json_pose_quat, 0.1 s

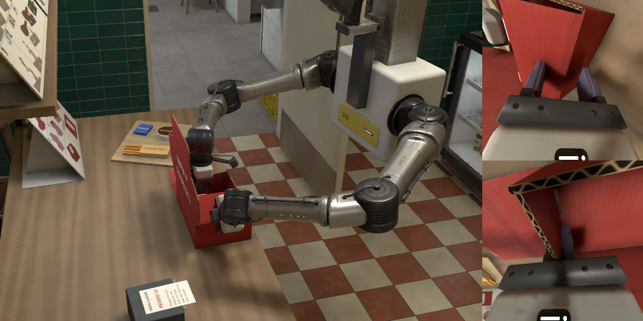R 575 -106 26, 1 0 -100, 14 99 0, 3. L 609 134 89, -10 -69 -72, 10 71 -70, 56. Base. Camera 1130 1274 1022, -38 -77 -51, -90 44 2
{"right": {"position": [0.575, -0.106, 0.026], "rotation": [0.004, 0.072, 0.997, 0.000], "gripper": 0.003}, "left": {"position": [0.609, 0.134, 0.089], "rotation": [0.026, -0.068, -0.924, 0.375], "gripper": 0.056}, "base": [0.000, 0.000, 0.000]}

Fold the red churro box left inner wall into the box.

{"right": {"position": [0.573, -0.106, 0.019], "rotation": [0.000, 0.072, 0.997, 0.000], "gripper": 0.000}, "left": {"position": [0.605, 0.120, 0.082], "rotation": [0.019, -0.069, -0.963, 0.261], "gripper": 0.055}}
